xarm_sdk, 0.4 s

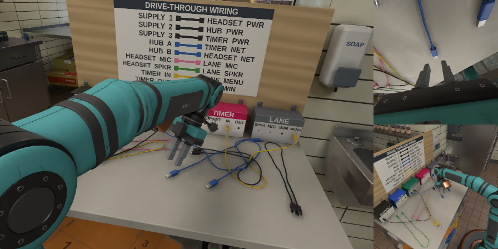R 569 -289 61, -25 39 -89, -84 -54 0, 29. Base. Camera -28 -227 490, 88 -14 -46, -12 -99 6
arm.set_servo_cartesian([569.3, -289.0, 60.6, -180.0, 27.5, -57.4])
arm.set_gripper_position(222)
base.move(0.0, 0.0, 0.0)

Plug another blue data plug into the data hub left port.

arm.set_servo_cartesian([570.6, -291.0, 28.1, -179.9, 29.3, -57.4])
arm.set_gripper_position(199)
